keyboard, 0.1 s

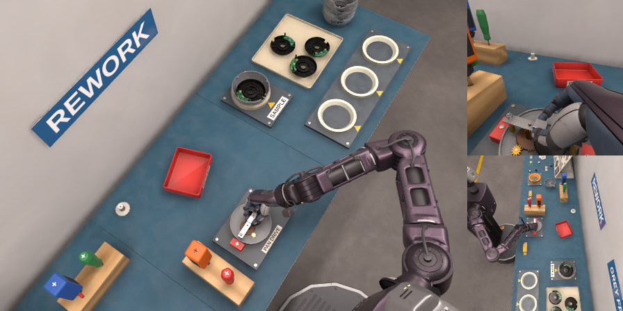R 1 1101 319, -35 79 -50, -82 0 57, 3, tips 13 28 104, 14 50 105, 5 37 56, -8 33 51, -18 33 46. Base. Camera 1177, -4 91 42, 100 4 0

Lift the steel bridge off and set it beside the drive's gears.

> r2 x3 middle 0 0 -2 ring 0 0 -2 little 0 0 -1
